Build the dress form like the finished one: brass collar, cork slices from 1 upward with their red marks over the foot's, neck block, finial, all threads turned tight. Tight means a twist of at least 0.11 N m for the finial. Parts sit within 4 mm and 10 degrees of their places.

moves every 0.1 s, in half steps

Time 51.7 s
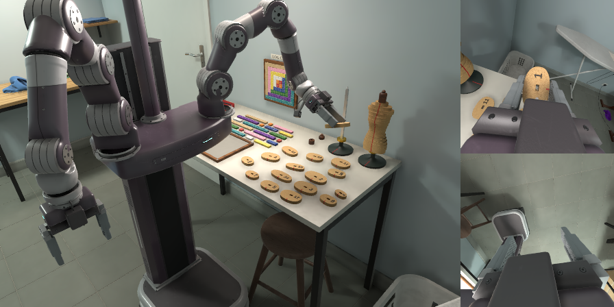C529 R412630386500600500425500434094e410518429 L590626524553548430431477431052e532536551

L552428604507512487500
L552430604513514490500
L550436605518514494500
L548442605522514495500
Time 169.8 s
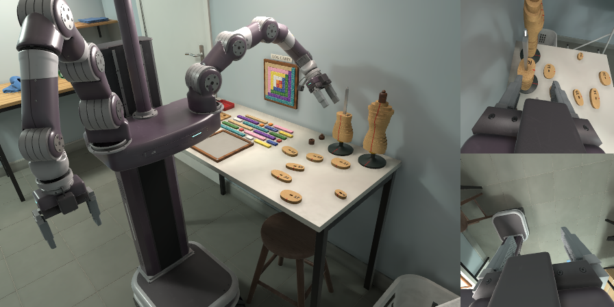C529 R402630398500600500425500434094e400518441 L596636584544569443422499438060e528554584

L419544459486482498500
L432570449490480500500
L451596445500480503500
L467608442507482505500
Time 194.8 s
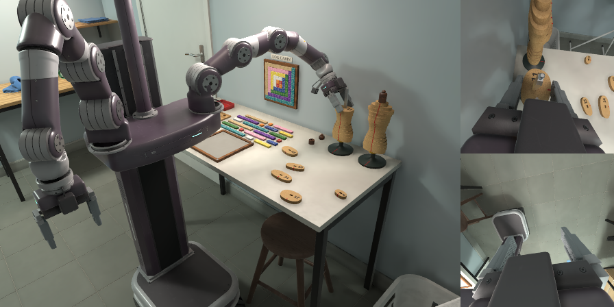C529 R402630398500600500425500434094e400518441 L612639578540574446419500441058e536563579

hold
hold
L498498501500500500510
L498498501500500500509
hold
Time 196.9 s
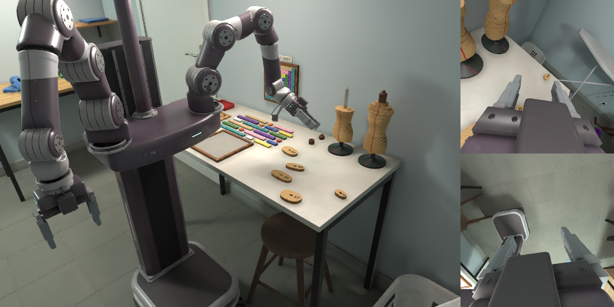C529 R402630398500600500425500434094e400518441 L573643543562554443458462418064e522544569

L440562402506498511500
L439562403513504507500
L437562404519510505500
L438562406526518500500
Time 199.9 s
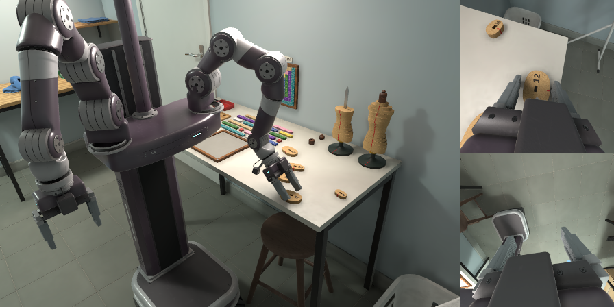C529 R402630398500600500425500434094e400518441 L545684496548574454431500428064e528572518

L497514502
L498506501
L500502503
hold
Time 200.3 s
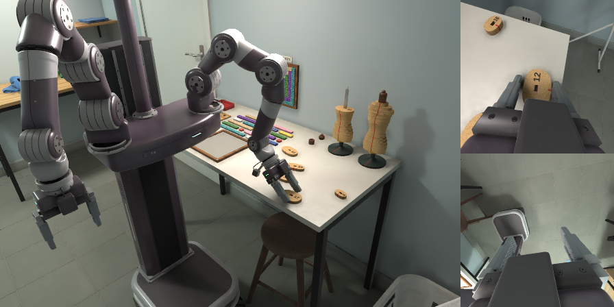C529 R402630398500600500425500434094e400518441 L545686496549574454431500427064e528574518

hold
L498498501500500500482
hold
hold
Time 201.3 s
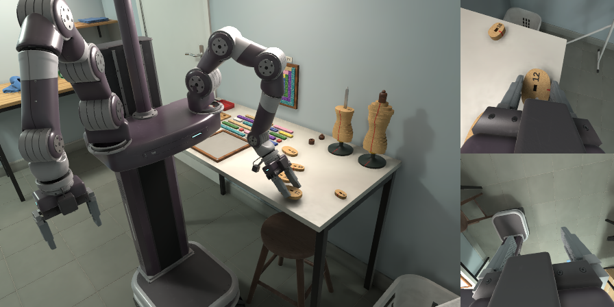C529 R402630398500600500425500434094e400518441 L545681496548575454431500427056e527569518

L519404521486490501500
L540396540474482503500
L558396556465476505500
L570402569461478503500
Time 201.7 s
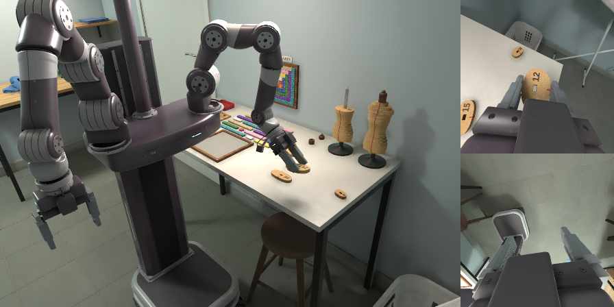C529 R402630398500600500425500434094e400518441 L554657505554566447442483420056e526552533

L576406573464484500500
L577410574470492498500
L575412578475498494500
L573414580483502491500
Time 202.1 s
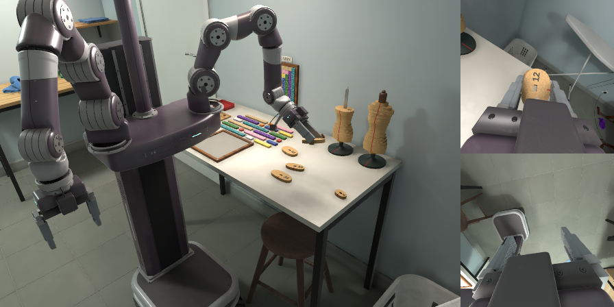C529 R402630398500600500425500434094e400518441 L569639521558553438446468422056e523541552

L572416581488508489500
L570420582496514485500
L570422585503518485500
L570424585512520486500
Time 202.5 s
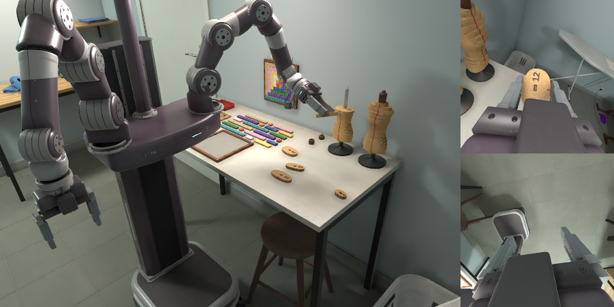C529 R402630398500600500425500434094e400518441 L584622539555547431434473430056e520536564

L567428585516522488500
L566436586523520490500
L563444586525520493500
L559452581528518496500
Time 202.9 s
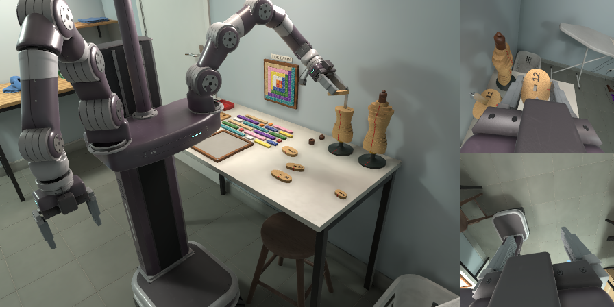C529 R402630398500600500425500434094e400518441 L598610558547555431422488438056e522535570

L558462579529514498500
L557470578530510502500
L554478575529506505500
L542486556522502505500
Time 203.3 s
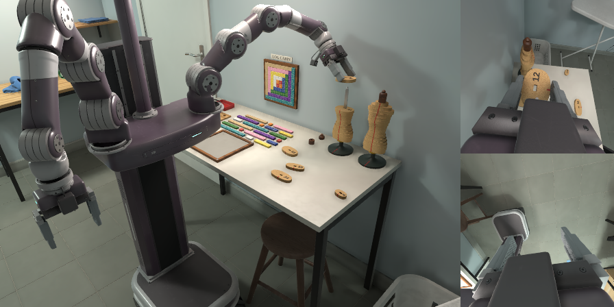C529 R402630398500600500425500434094e400518441 L610604575540570441418498442056e528543575

L525494531512498503500
L514496514508498501500
L505496506
L502498503503500500500
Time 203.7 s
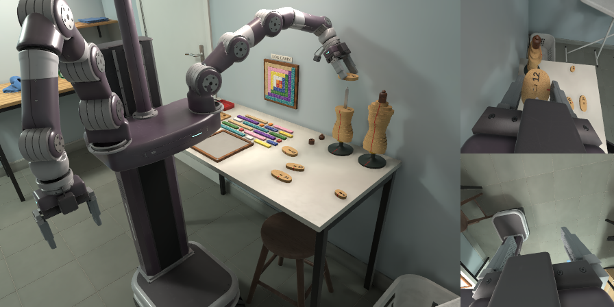C529 R402630398500600500425500434094e400518441 L612604578539574445419500442056e531547576

L500498503
hold
hold
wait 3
L498496497
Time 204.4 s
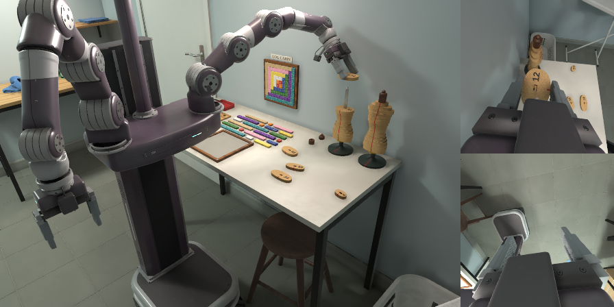C529 R402630398500600500425500434094e400518441 L613604579539574446419500441056e531548576

hold
hold
hold
L497504500
L497510500
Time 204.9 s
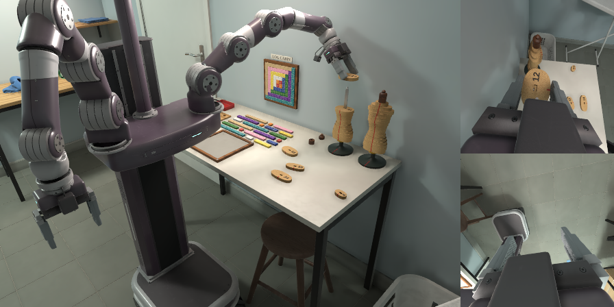C529 R402630398500600500425500434094e400518441 L613604578539574446419500442056e531548576

L497514500
L497514500
L497512500
L497512500
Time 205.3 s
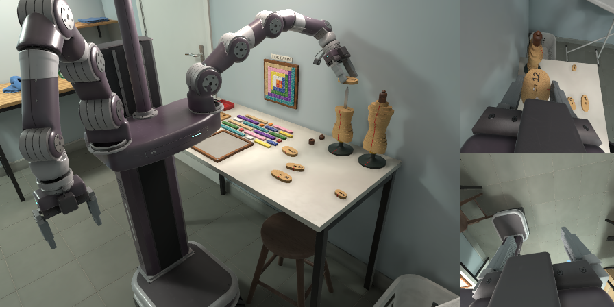C529 R402630398500600500425500434094e400518441 L613607578539574446419500442056e532549576

L497512500
L497512500
L497512500
L498512501
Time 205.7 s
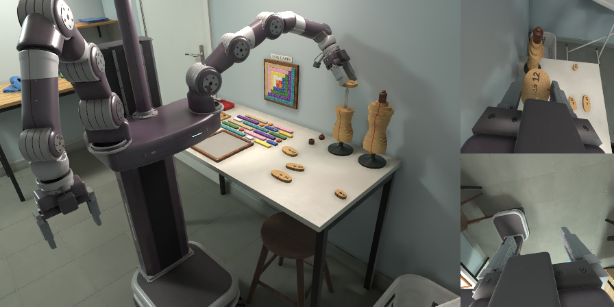C529 R402630398500600500425500434094e400518441 L613611578539574446419500442056e532550577

L498512501
L497512500
L497512500
L497512500
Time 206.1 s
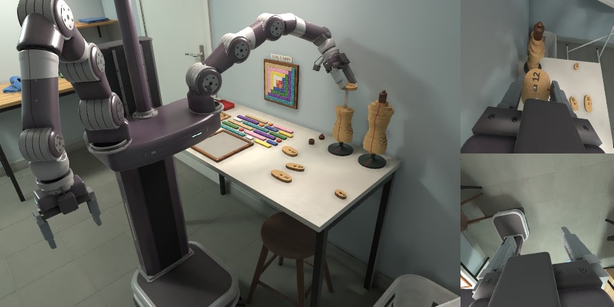C529 R402630398500600500425500434094e400518441 L613614578539574446419500442056e532551577

L497510500
L497506500
L497502500
hold
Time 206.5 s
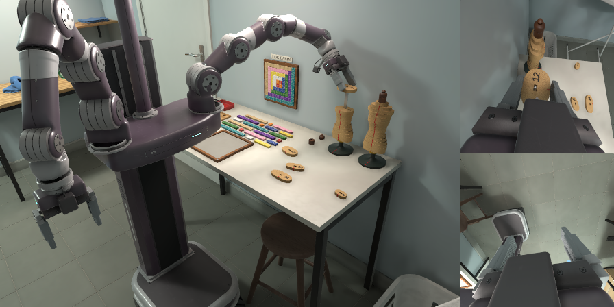C529 R402630398500600500425500434094e400518441 L613616578539574446419500442056e533552577

hold
L497522500
L497548500
L497572500
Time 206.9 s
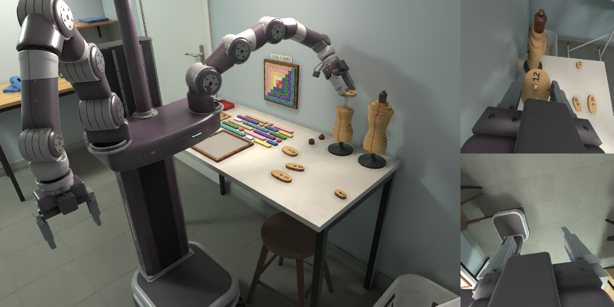C529 R402630398500600500425500434094e400518441 L613623578539574446419500442056e533554578

L497578500
L497562500
L497542500
L497522500
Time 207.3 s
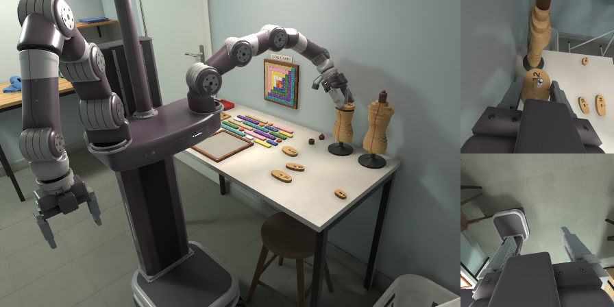C529 R402630398500600500425500434094e400518441 L612635578539574445419500442056e536561579

L497510500
hold
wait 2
L497500500
L497502500500498500510
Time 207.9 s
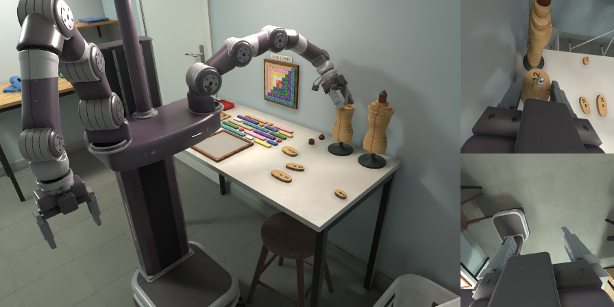C529 R402630398500600500425500434094e400518441 L612636578539574446419500442056e536562579

L497502500500498500509
L499502498500500500500
L500498500
L497496502
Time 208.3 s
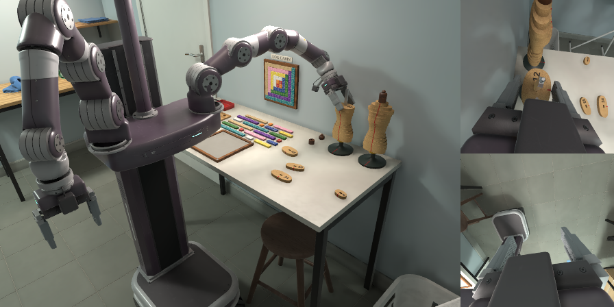C529 R402630398500600500425500434094e400518441 L613637578539574446419500441065e536562579

L487480513
L477462526
L456450545
L434450555502498499494
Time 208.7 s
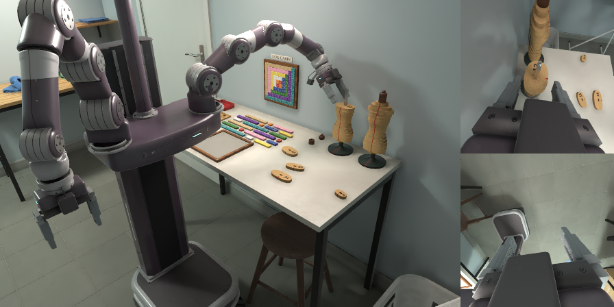C529 R402630398500600500425500434094e400518441 L608631584539574446419500441065e532557581

L412490547500498497500
L400538528499500498500
L400572506498504501500
L406586491500506503500
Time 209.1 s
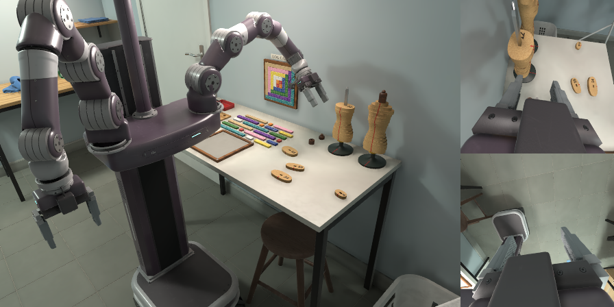C529 R402630398500600500425500434094e400518441 L586638589540573445419501441059e523550586

L411596481500508503500
L417596476500510503500
L418596473500510503500
L420594474501510502500
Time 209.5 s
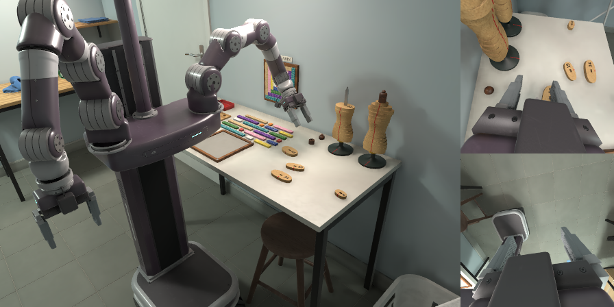C529 R402630398500600500425500434094e400518441 L568659584536573442415500447059e521557590

L430584476502510503500
L445566482503508500500
L459546487
L473530491501502502500
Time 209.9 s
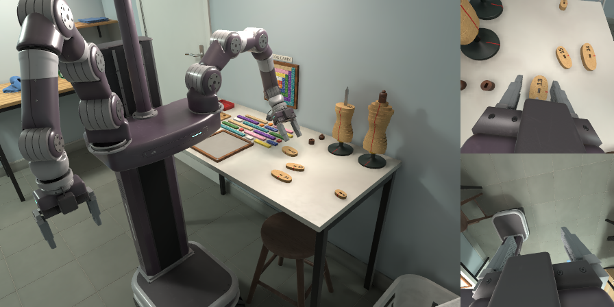C529 R402630398500600500425500434094e400518441 L558671580533574441413500451059e520565593

L482518494501502502500
L489510496
L493506498
hold
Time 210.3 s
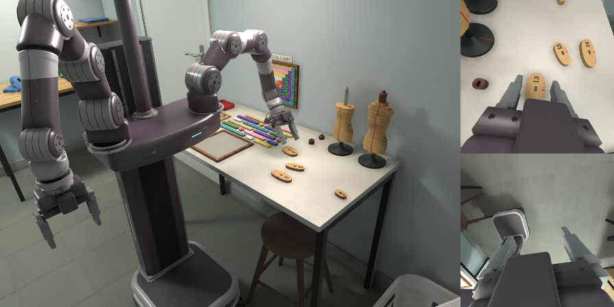C529 R402630398500600500425500434094e400518441 L556674579532574441412500452059e519567594

L497500500
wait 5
L502500499
hold
L500498500
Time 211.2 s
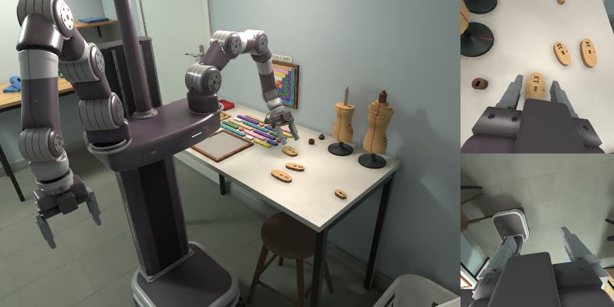C529 R402630398500600500425500434094e400518441 L556674579532574441412500452059e519567594

hold
hold
L498516497500502500500
L499532496
L499538496
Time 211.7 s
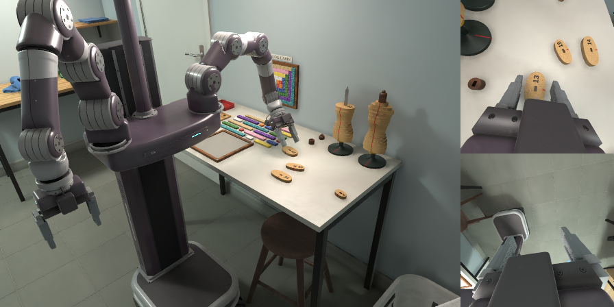C529 R402630398500600500425500434094e400518441 L556677579532574441412500453059e520570594

L499536498
L497528500
L498520501
L500512500
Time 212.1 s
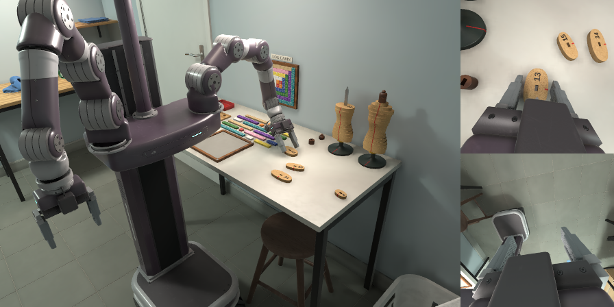C529 R402630398500600500425500434094e400518441 L556684579532574441412500453059e521576595

L500508500
hold
hold
L499498498502500499481
